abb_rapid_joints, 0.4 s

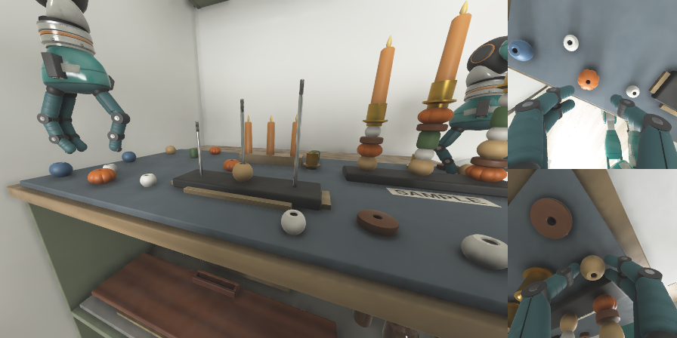R joints 95 89 -72 69 -70 95 -29, 501 -494 34, -21 16 -96, -84 -53 9, 34, tips 0 -26 146, 12 25 147, -12 25 147. L joints 123 80 -87 103 -76 85 -42, 519 265 93, 0 0 -100, 0 -100 0, 52, tips 0 35 146, 12 -34 147, -12 -34 147. Torso joints 362. Base. Head -4 16. Camera 185 -6 131, 96 -7 -27, -7 -100 0
T_ROB_R: MoveAbsJ [95.0,89.0,-72.3,68.5,-69.8,94.9,-29.2], vmax, fine, tool0;
T_ROB_R: g_MoveTo 34.1;
T_ROB_R: Set_thumb [0.0,-26.1,145.9];
T_ROB_R: Set_index [11.5,25.0,147.0];
T_ROB_R: Set_middle [-11.5,25.3,147.0];
T_ROB_L: MoveAbsJ [122.5,80.4,-87.4,103.1,-76.0,85.1,-41.6], vmax, fine, tool0;
T_ROB_L: g_MoveTo 51.8;
T_ROB_L: Set_thumb [0.0,35.2,145.7];
T_ROB_L: Set_index [11.5,-33.7,146.8];
T_ROB_L: Set_middle [-11.5,-33.7,146.8];
Set_torso [361.8];
Set_base [0.0,0.0,0.0];
Set_head [-4.0,15.6];

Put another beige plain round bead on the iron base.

T_ROB_R: g_MoveTo 12.0;
T_ROB_R: Set_thumb [0.0,-11.0,141.2];
T_ROB_R: Set_index [11.5,12.5,143.5];
T_ROB_R: Set_middle [-11.5,14.1,143.8];
T_ROB_L: Set_thumb [0.0,34.7,146.0];
T_ROB_L: Set_index [11.5,-33.6,147.0];
T_ROB_L: Set_middle [-11.5,-33.6,147.0];
Set_base [0.0,0.3,0.0];
